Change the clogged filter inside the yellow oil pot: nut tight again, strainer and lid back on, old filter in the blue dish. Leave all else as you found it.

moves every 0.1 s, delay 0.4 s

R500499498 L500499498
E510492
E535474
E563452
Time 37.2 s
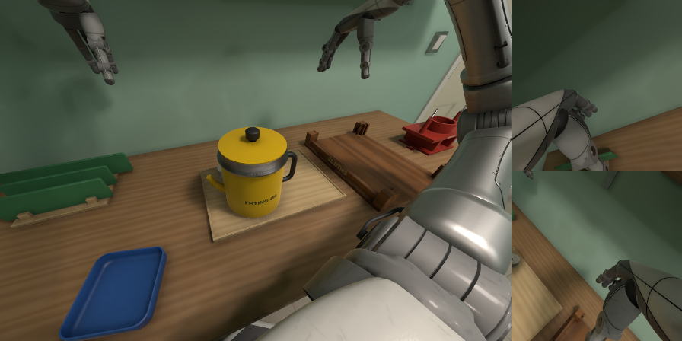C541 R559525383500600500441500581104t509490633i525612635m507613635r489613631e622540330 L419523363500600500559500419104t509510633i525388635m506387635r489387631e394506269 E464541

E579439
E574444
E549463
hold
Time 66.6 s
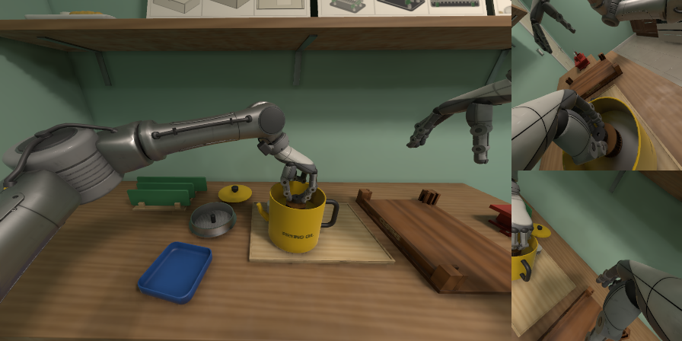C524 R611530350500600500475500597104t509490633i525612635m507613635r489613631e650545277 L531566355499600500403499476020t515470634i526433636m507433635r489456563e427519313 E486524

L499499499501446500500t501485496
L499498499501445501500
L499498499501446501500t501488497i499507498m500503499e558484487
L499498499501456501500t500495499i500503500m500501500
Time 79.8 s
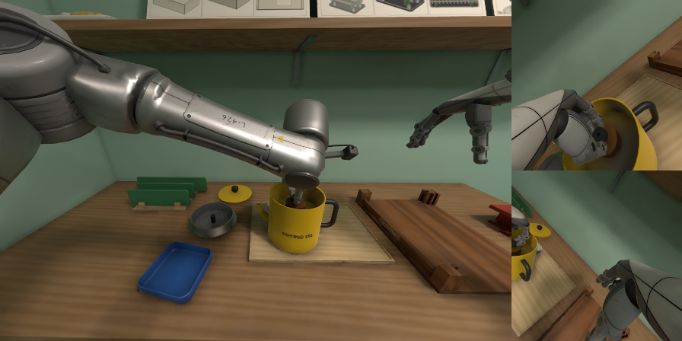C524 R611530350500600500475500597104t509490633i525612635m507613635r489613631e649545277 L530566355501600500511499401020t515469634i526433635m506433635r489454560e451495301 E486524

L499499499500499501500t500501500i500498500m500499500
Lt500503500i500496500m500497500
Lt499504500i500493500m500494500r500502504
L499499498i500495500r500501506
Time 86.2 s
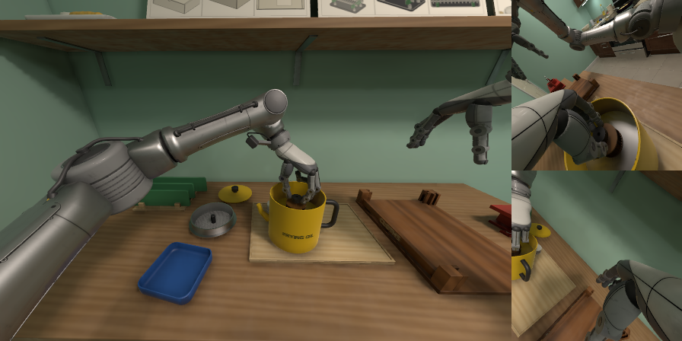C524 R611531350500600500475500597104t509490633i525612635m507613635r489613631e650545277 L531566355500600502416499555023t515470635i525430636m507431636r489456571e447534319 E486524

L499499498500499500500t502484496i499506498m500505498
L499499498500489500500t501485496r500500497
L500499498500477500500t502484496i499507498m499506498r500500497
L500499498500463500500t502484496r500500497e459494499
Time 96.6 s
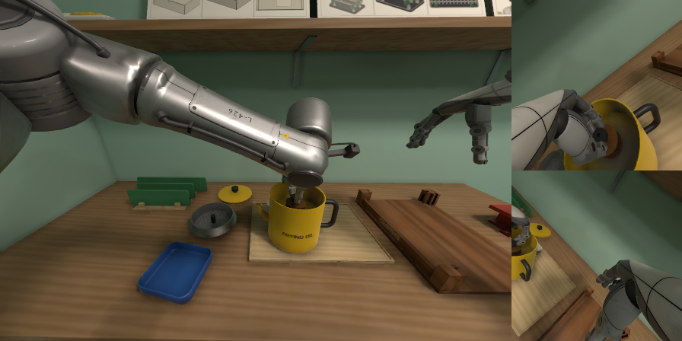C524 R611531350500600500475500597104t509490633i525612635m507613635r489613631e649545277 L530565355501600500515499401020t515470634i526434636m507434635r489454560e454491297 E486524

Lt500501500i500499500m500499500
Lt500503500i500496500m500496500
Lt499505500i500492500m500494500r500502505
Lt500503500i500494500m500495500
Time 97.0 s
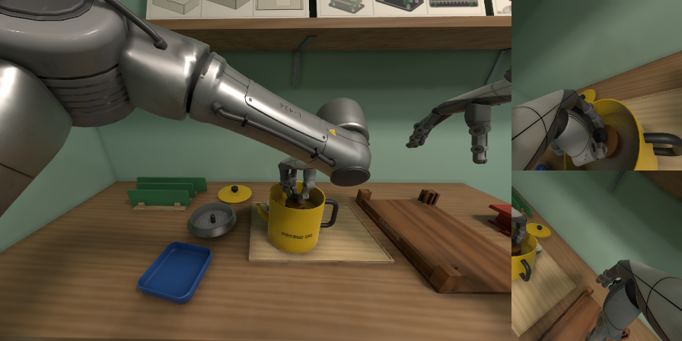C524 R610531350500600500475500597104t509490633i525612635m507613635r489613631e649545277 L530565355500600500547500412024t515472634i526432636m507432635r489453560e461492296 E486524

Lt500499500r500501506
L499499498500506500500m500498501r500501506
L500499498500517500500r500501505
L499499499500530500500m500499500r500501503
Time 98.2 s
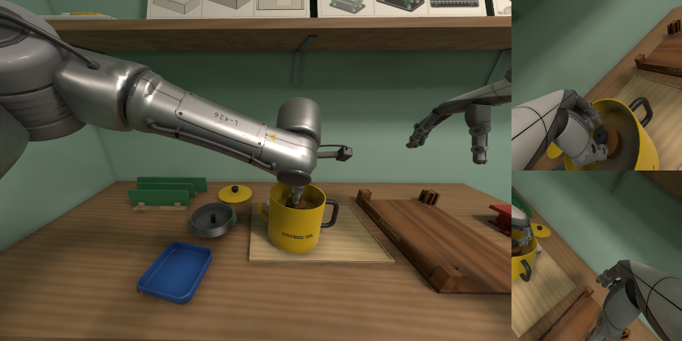C524 R610531350500600500475500597104t509490633i525612635m507613635r489613631e650545277 L531565355498600501457500410033t515474634i526425636m507425635r489456571e434501304 E486524

L499500499499553500500
L500499498498555500500t501497500i500504500m500502500
L500499497498556500500t501495500i500506500m500505500
L500500496499551500500t501495500i500506500
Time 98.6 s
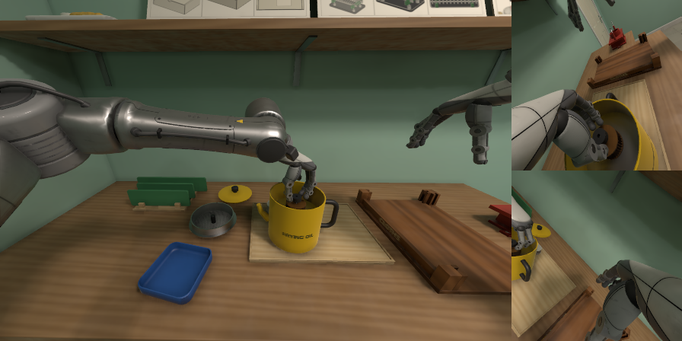C524 R611531350500600500475500597104t509490633i525612635m507613635r489613631e650545277 L531565355499600501406499466033t515474634i526425636m507425635r489456571e427521314 E486524

L500500496499540500500t501496500i500507500m500505500e552506501
L500499496499527501500t500501500i500507500m500505500e541498497
L499499497499513501500i499502499m500505500
Lm500505500
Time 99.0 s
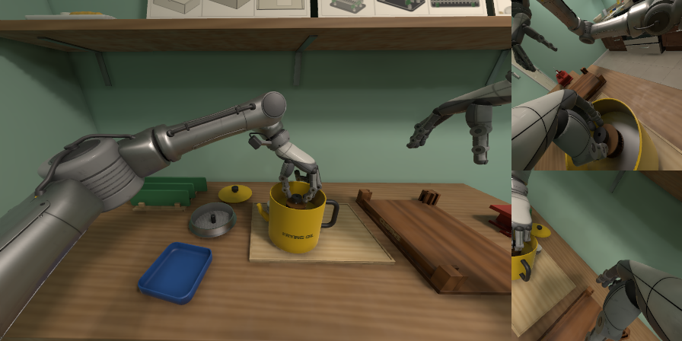C524 R611531350500600500475500597104t509490633i525612635m507613635r489613631e650545277 L531565355500600501410500544026t515471634i526429636m507428635r489456571e444535319 E486524

Lt500497499i499504499m500500499
L499499499500496500500t501491498i500507499m500502499r500500499
L499499499500486500500t501487497i499508498m500504498r500500497
L499499499501473500500t501488497
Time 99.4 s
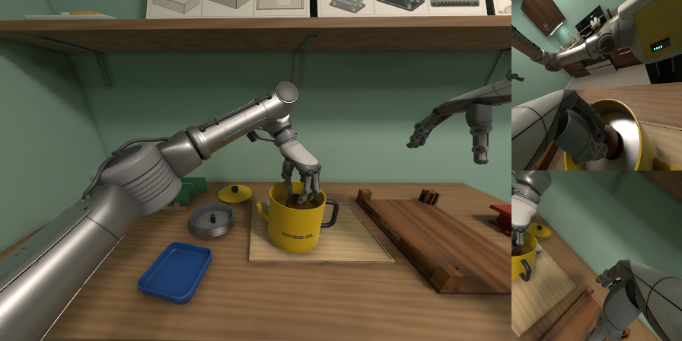C524 R610531350500600500475500597104t509490633i525612635m507613635r489613631e649545277 L531565354500600500430500571023t515472635i526433636m507433635r489456571e453534319 E486524

L499499499501458500500t501487497i498508498m500505498r500500497e455491499
L499499499500449499500t501486497r500500497
L499499499500446499500t501485496i498510497m499506498r500500497
L499499499501446499500t501485497r500500497e470460482
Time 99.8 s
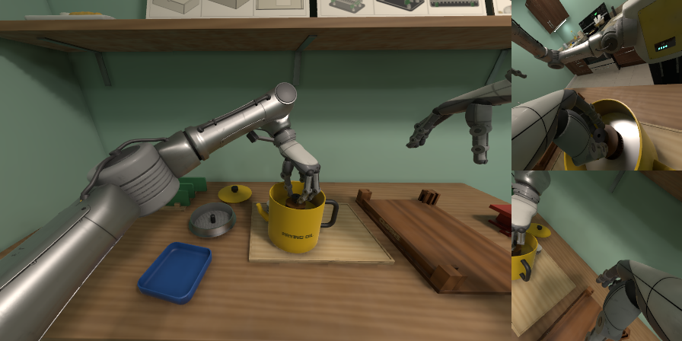C524 R610531350500600500475500597104t509490633i525612635m507613635r489613631e649545277 L531565354500600500420500560021t515471634i526435636m507434635r489456569e445534319 E486524

L499499499501447498500t501485497r500499497
L499499499501448498500t501485496m500505498r500499497
L499499499501447499500t501485496r500499497e514455480
L499499498501446500500t501485496
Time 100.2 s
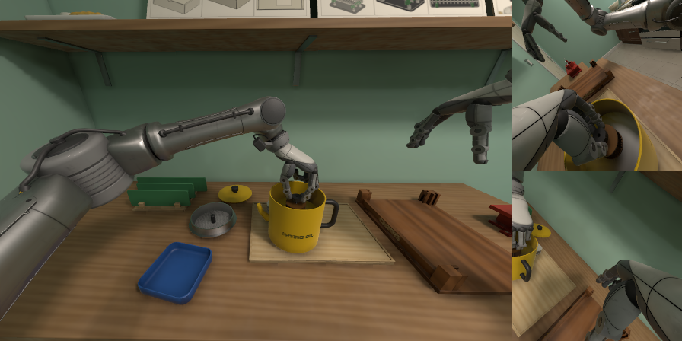C524 R611530350500600500475500597104t509490633i525612635m507613635r489613631e650545277 L531565355498600500401498489020t515470634i526435636m506434635r489456566e428522314 E486524

L499499498501446500500t501485496r500499498
L499500499501446500500t500485496e547475486
L499499499501445500500t500485496r500499499
L499499498501448501500t500485496
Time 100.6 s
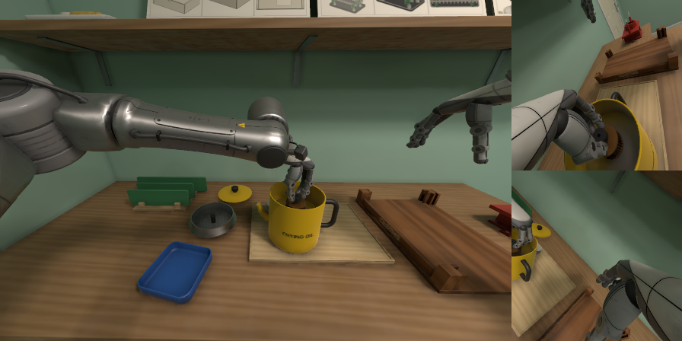C524 R611531350500600500475500597104t509490633i525612635m507613635r489613631e650545277 L531565355499600499438499422020t515470634i526435636m506434635r489455562e432503305 E486524

L499499498501459501500t500485496e549493489
L499499498501472502500t500485496
L499499498501485502500t500485496
Lt500485496
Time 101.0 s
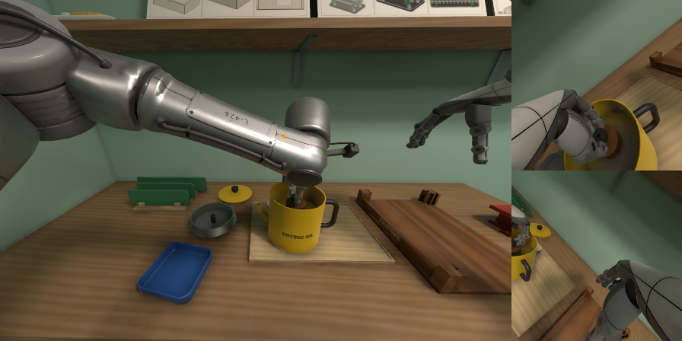C524 R611530350500600500475500597104t509490633i525612635m507613635r489613631e650545277 L531565355501600499514499401020t515470634i526435636m506434635r489454560e452495300 E486524

Lt500485496
Lt500485496
Lt500485496
L499496498t500485496
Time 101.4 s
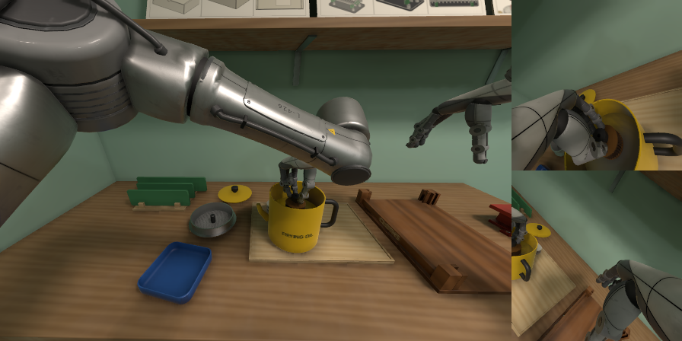C524 R610530350500600500475500597104t509490633i525612635m507613635r489613631e649545277 L530565355500600500547500412020t515470634i526435636m506434635r489454560e461493298 E486524

L499494498t500485496
L499495499t499485496
Lt499485496
Lt499485496
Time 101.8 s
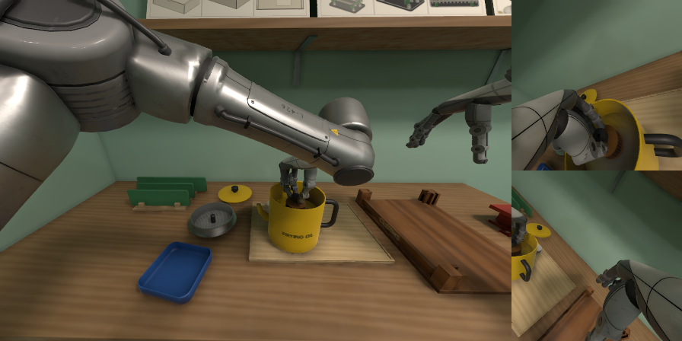C524 R610530350500600500475500597104t509490633i525612635m507613635r489613631e649545277 L530565355499600500547501412020t515470634i526435636m506434635r489454560e461493298 E486524

Lt499485496
L499496498t499485496
L499488498t499485496
L498478496500503499500t499485496
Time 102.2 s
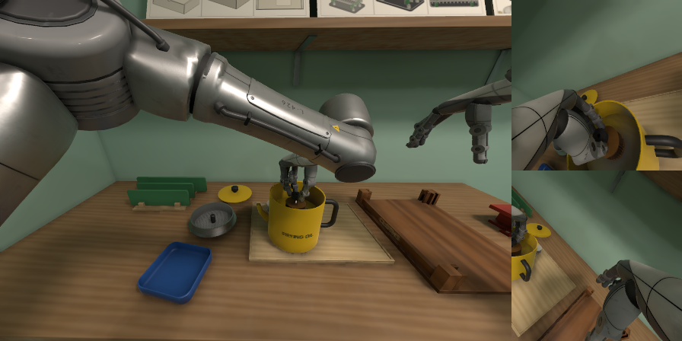C524 R610530350500600500475500597104t509490633i525612635m507613635r489613631e649545277 L530563355499600500547501412020t515470634i526435636m506434635r489454560e461493297 E486524

L494472488500510499500t499485496
L488471477500520500500t499485496
L481476464500530500500t499485496e448484489
L477486456500536500500t499485496e437490490
L476498455500539500500t499485496e435502496
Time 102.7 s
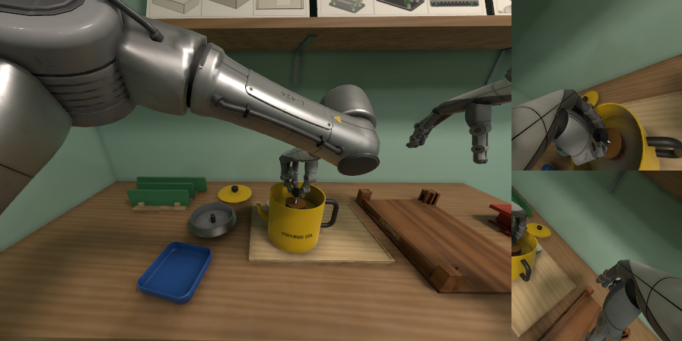C524 R610531350500600500475500597104t509490633i525612635m507613635r489613631e649545277 L530557354500600500544500410020t515470634i526435636m506434635r489454560e456490295 E486524

L478510459499540500500t499485496e439514502
L482521465498540500500t498485496
L485529471498539500500t498485496
L487535475499539500500t498485496
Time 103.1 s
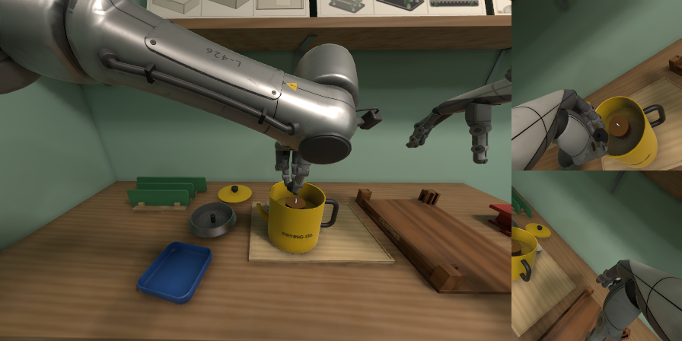C524 R610530350500600500475500597104t509490633i525612635m507613635r489613631e650545277 L522549339500600502499502400020t515470634i526435636m506434635r489454560e431485291 E486524

L489540480499540500500t498485496
L491544484498540500500t498485496e473543516
L493546488498539500500t498485496e481541516
L496549491499538500500t498485496e489542518
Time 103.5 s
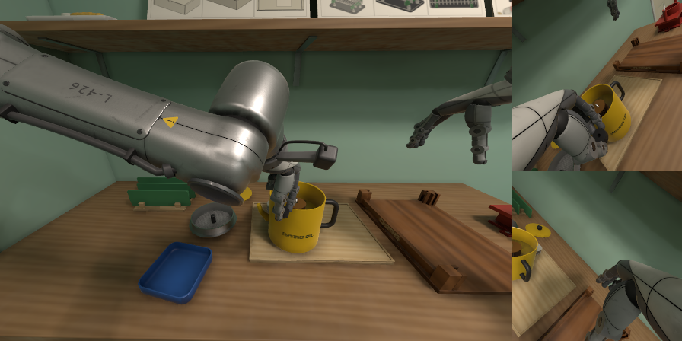C524 R611531350500600500475500597104t509490633i525612635m507613635r489613631e650545277 L515559325500600502444501417020t515470634i526435636m506434635r489454560e410498295 E486524

L497549493499535499500t498485496e496540518
L498542496499528499500t498485496
L498533498499519500500t498485496
L499525498500511500500t498485496
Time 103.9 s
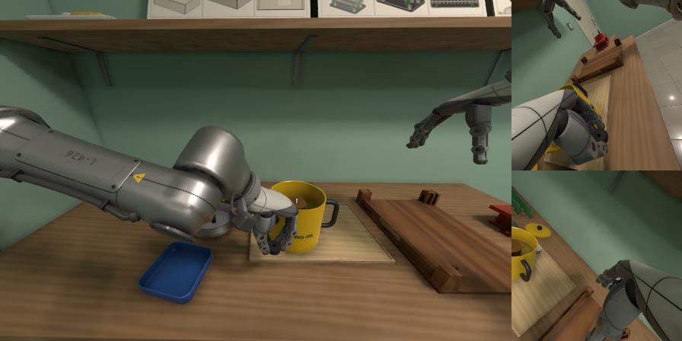C524 R611531350500600500475500597104t509490633i525612635m507613635r489613631e650545277 L512578319499600501407500463020t515470634i526435636m506434635r489454560e401515302 E486524

L500517498t498490497i499506498m500503498
L499509498500501500500t500498500i500501500m500501500
L499502499t500501500i500499500m500499500
hold
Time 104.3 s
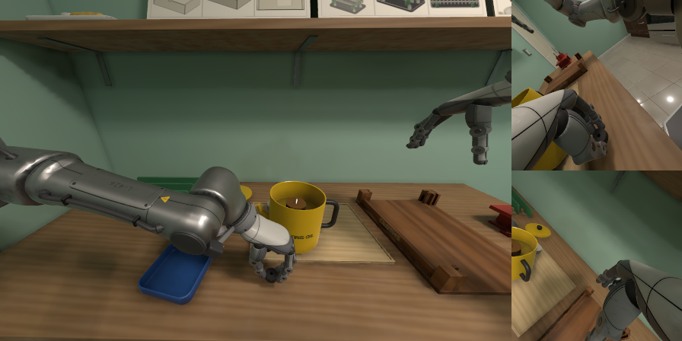C524 R611531350500600500475500597104t509490633i525612635m507613635r489613631e650545277 L512594318500600500400500497020t515470634i526435636m506434635r489454560e401525306 E486524

Li500499500m500499500
Lt500501500i500499500m500499500
Lt499503500i500496500m500496500
Lt499506499i499491499m500492500r500502504
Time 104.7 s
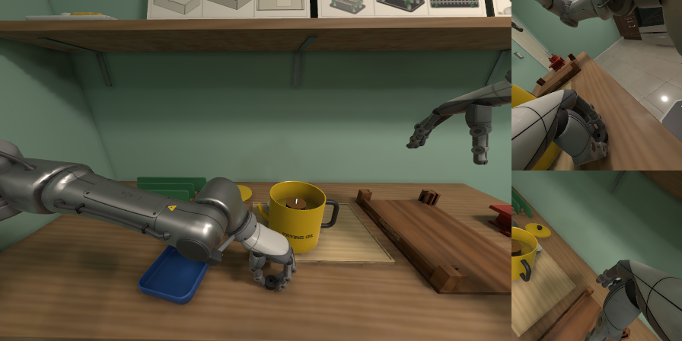C524 R611531350500600500475500597104t509490633i525612635m507613635r489613631e650545277 L512599318500600500400500501023t515472635i526433636m506433635r489454560e401529308 E486524

Lt499504499r500503507
Lt500501500r500502508
L499495499i500498500m500498500r500501506
L499484499t500502500i500496500m500495500r500500504
L500471499t499506500i500493500m500492500
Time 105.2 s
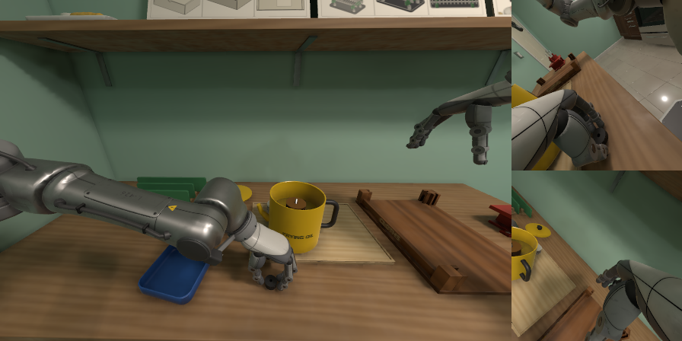C524 R611531350500600500475500597104t509490633i525612635m507613635r489613631e650545277 L512599318500600500400500501034t514476634i526427636m506427635r489455563e401529307 E486524

L501458500t499509500i500490500m500490500
L502451503t498510500i500489500m500489500e504475491
L504449507t499509500i500491500m500491500
L507450511
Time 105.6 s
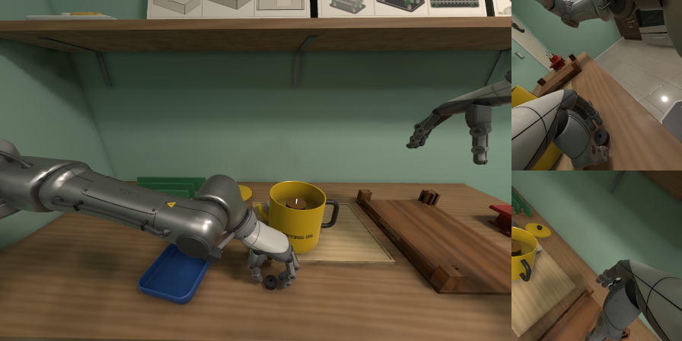C524 R611531350500600500475500597104t509490633i525612635m507613635r489613631e650545277 L511596318500600500400500501038t514477634i525423635m506423635r489457570e401528307 E486524

L509452516
L511455521e520487503
L514459526
L517464531
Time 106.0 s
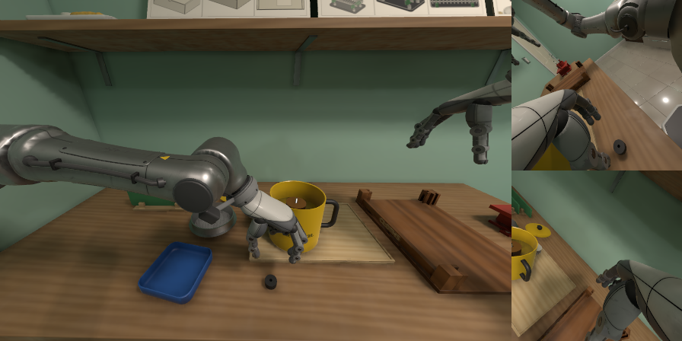C524 R611530350500600500475500597104t509490633i525612635m507613635r489613631e650545277 L513574321500600501400500501065t512490634i525409635m506409635r489457571e403516303 E486524

L520472536
L521482539
L522495541e540506514
L521506538
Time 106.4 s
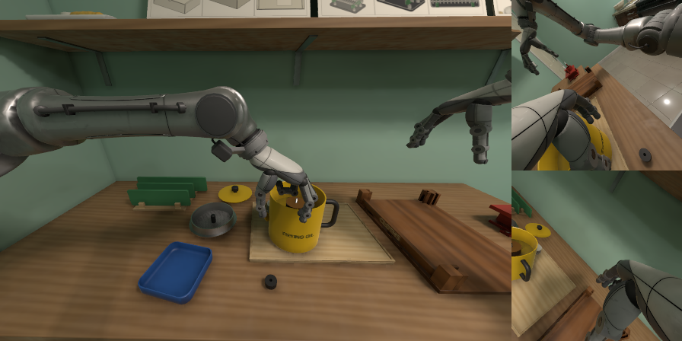C524 R611530350500600500475500597104t509490633i525612635m507613635r489613631e650545277 L519555331500600500400500501067t512491634i525408635m506408635r489457571e413512305 E486524

L514517527
L507521514
L501513505
hold
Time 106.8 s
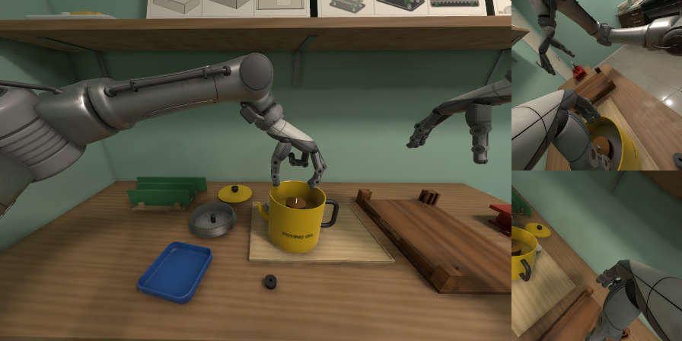C524 R611531350500600500475500597104t509490633i525612635m507613635r489613631e650545277 L528550348500600499400500502068t512491634i525408635m506408635r489457571e429515311 E486524

hold
L500500499
L500502499
L499508499
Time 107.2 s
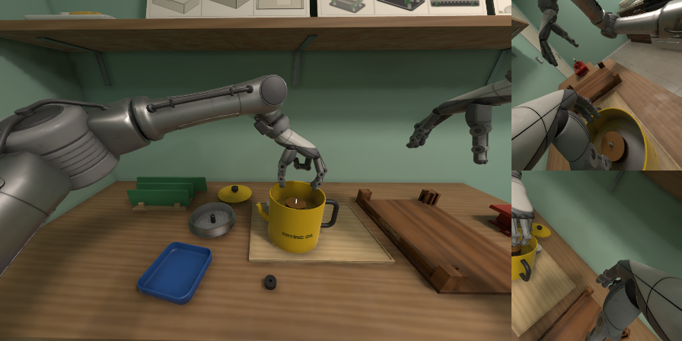C524 R610531350500600500475500597104t509490633i525612635m507613635r489613631e650545277 L531556354500600500400500501068t512491634i525408635m506408635r489457571e432518313 E486524

L499514499
L499517499
L500517499e501507503
L500516499
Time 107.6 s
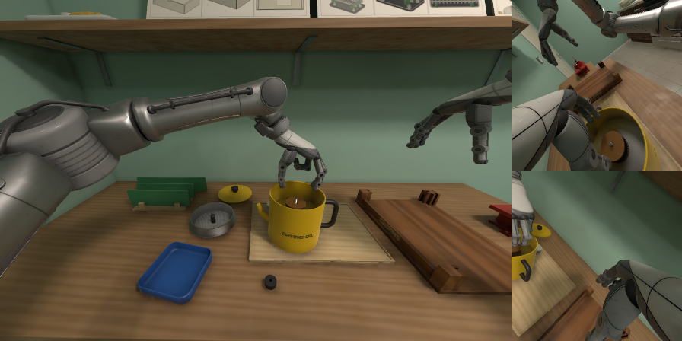C524 R611531350500600500475500597104t509490633i525612635m507613635r489613631e650545277 L531557354500600500400500501068t512491634i525408635m506408635r489457571e431519313 E486524

L500516498t500497500i500502500m500502500
L499516498t501495500i500505500m500505500
L498514499t501495500i500505500
L499507499t501496500i500505500m500505500
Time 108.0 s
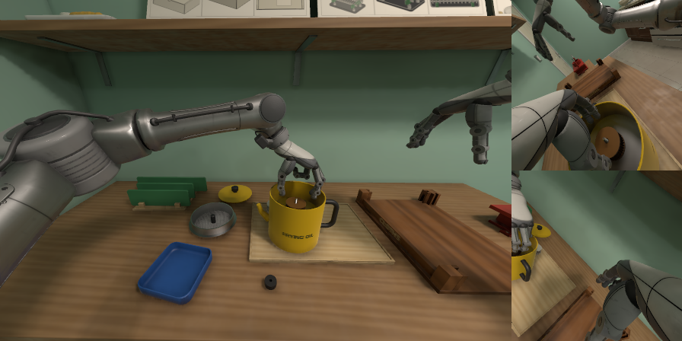C524 R611531350500600500475500597104t509490633i525612635m507613635r489613631e650545277 L531565355500600500400500501068t512491634i525408635m506408635r489457571e430522314 E486524

Lt501496500i500505500m500505500
L500499498t501496500i500505500m500505500
Lt500501500i500505500m500505500
Li500505500m500505500
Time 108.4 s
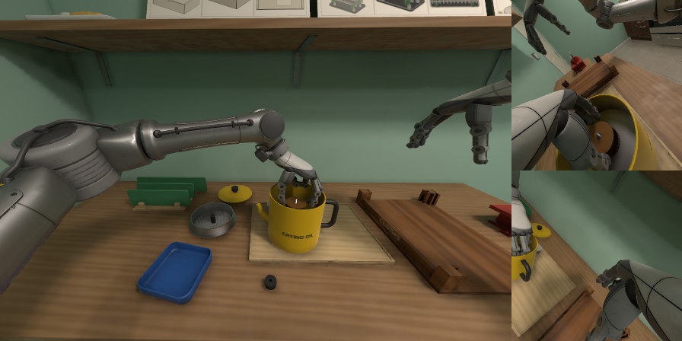C524 R611531350500600500475500597104t509490633i525612635m507613635r489613631e650545277 L531571355500600500400500501058t512486634i525413635m506412635r489457571e429525315 E486524

Li500501500m500505500
Lt500497500m501500500
Lt501489499i500503499m500501499r500500499
Lt501483498i499507499m500505498r500500497
